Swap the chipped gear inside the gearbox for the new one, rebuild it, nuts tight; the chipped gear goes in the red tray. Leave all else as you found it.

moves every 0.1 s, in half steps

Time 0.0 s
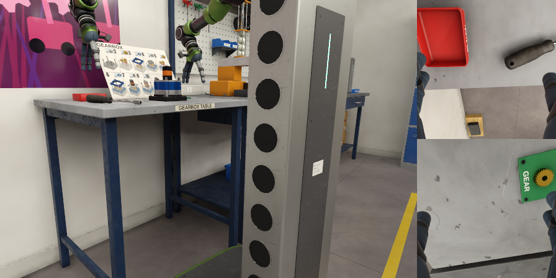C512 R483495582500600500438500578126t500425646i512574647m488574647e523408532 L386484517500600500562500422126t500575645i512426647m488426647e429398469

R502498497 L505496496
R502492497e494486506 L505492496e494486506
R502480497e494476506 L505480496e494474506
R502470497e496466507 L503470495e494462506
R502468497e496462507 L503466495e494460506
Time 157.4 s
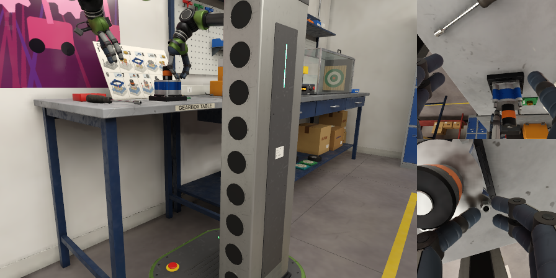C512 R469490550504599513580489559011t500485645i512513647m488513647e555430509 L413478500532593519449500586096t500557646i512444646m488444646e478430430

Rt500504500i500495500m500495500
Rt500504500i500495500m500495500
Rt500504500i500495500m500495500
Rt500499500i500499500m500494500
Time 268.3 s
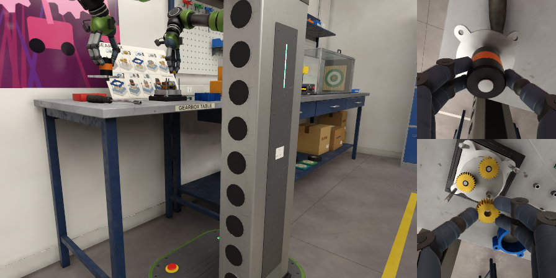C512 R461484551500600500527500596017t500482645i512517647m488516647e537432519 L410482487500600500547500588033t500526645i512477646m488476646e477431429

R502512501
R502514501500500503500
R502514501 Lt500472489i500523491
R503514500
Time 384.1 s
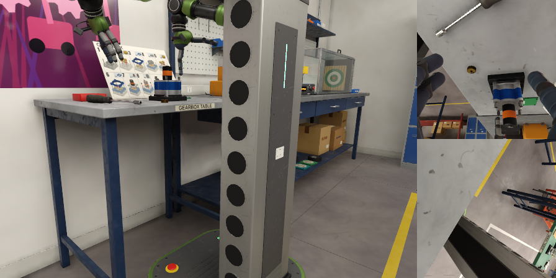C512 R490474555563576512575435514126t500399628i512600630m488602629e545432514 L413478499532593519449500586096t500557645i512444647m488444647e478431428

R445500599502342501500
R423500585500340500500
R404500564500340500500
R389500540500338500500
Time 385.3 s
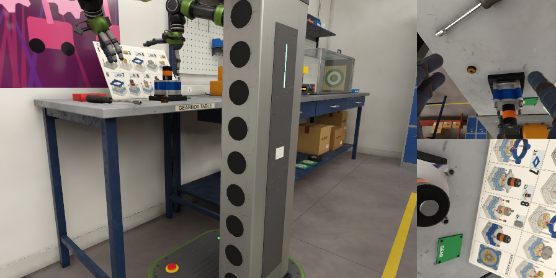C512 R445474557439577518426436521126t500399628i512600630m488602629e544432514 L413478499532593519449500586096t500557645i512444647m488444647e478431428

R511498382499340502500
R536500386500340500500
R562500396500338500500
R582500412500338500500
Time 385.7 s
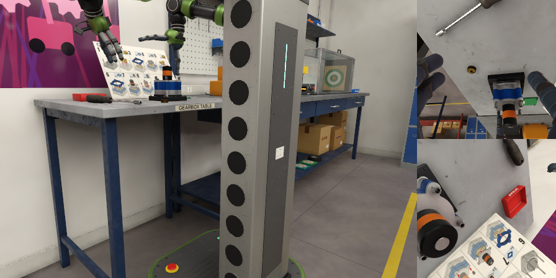C512 R449474538448577463438436455126t500399628i512600630m488602629e544432514 L413478499532593519449500586096t500557645i512444647m488444647e478431428

R599500433498340499500
R610500457498340499500
R619498481498340499500
R619500507500340500500
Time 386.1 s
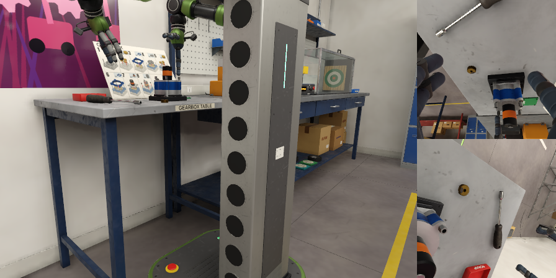C512 R466475528497577436496436424126t500399628i512600630m488602629e545432514 L413478499532593519449500586096t500557645i512444647m488444647e478431428

R615500532500340500500
R600502551500348500500
R570512547500388500500
R535522527500444500500
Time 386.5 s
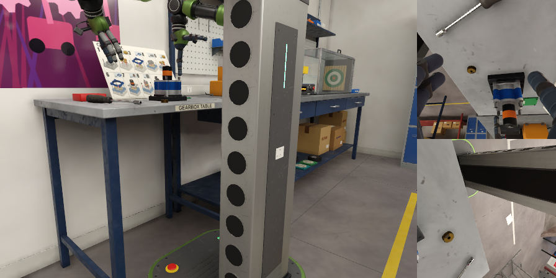C512 R484475535545577454554436446126t500399628i512600630m488602629e546432514 L413478499532593519449500586096t500557645i512444647m488444647e478431428

R488522486501526498500
R448516456501592498500
R417514447497636498500t500496497
R396512461494654498500t500495496
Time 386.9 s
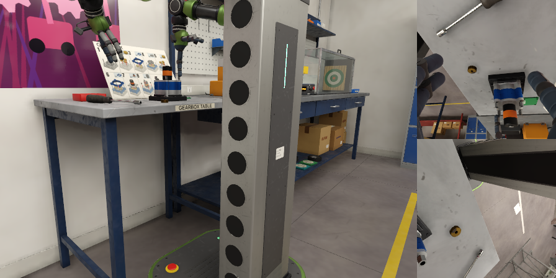C512 R478477530528579445537438430126t500400629i512600630m488602629e547432513 L414478499532593519449500586096t500557645i512444647m488444647e478431428

R383512484492660497500t500495496
R380510510491662498500t500495496
R388510536490662500500
R399510561490662503500
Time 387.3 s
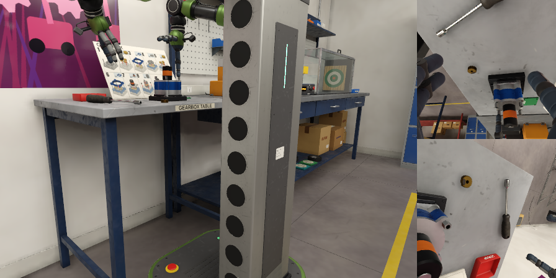C512 R458477530475579444470439427126t500396627i512600630m488602629e545432514 L413478499532593519449500586096t500557645i512444647m488444647e478431428

R417510583492662504500t500498497
R436510600493662505500
R462510613493662505500t500499498
R486510619495662506500
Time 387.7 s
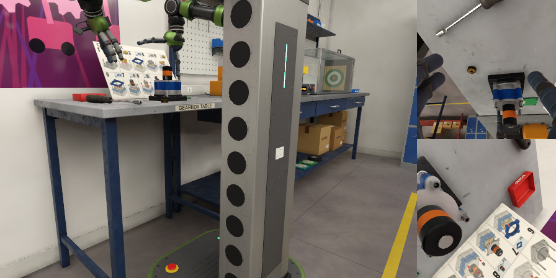C512 R445477545441579485424439478126t500397627i512600630m488602629e543432515 L413478499532593519449500586096t500557645i512444647m488444647e478431428

R511510618498664509500
R536510612500664510500
R559508603503662510500
R582510587504662508500
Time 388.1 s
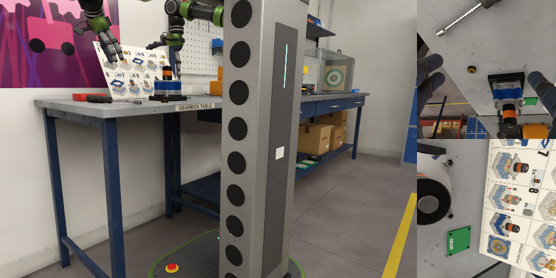C512 R449477564451579537435439546126t500398627i512600630m488602629e542432515 L414478499532593519449500586096t500557645i512444647m488444647e478431428

R598510567505662507500t500496496
R612508545508664506500
R620508518509664505500
R621508491510664503500t500496496
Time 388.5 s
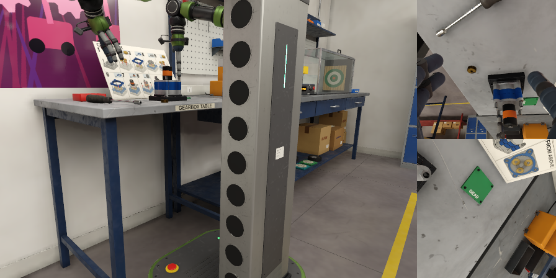C512 R467477574498579561495439579126t500397627i512600630m488602629e543432515 L414478499532593519449500586096t500557645i512444647m488444647e478431428

R617510465509664502500
R605510440508664499500t500496496
R590508418508664496500
R569510402507664495500
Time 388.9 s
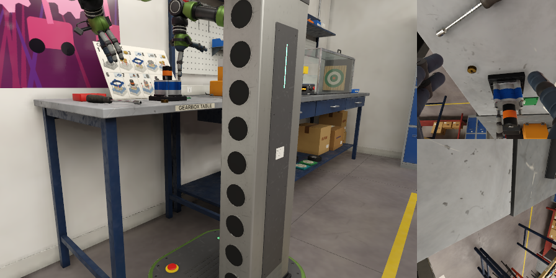C512 R485477566547579540559439553126t500397627i512600630m488602629e545432514 L414478499532593519449500586096t500557645i512444647m488444647e478431428

R545508388506664492500
R521506386503656492500
R504494417502614491500
R498484450502566491500
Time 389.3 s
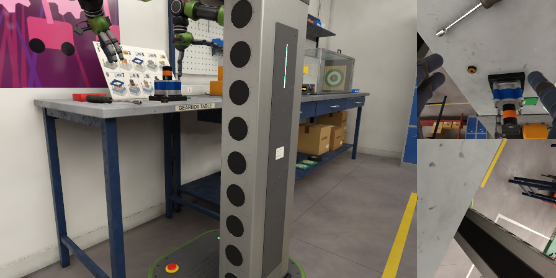C512 R491477548561579492578438492126t500397627i512600630m488602629e547432513 L414478499532593519449500586096t500557645i512444647m488444647e478431428

R499482482
R501484493t500497497
Rt500499499
R502496497t500500499
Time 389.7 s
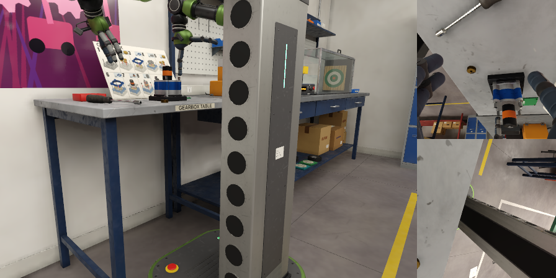C512 R490474546563577485575436483126t500397626i512600630m488602629e546432514 L413478499532593519449500586096t500557645i512444647m488444647e478431428

Rt500501500
Rt500499499
hold
hold
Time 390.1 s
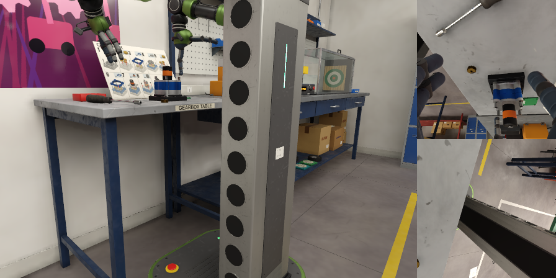C512 R490474546563576485574436483126t500399628i512600630m488602629e545432514 L413478499532593519449500586096t500557645i512444647m488444647e478431428

R500500500
hold
Rt500499499
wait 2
R507502536500450500500
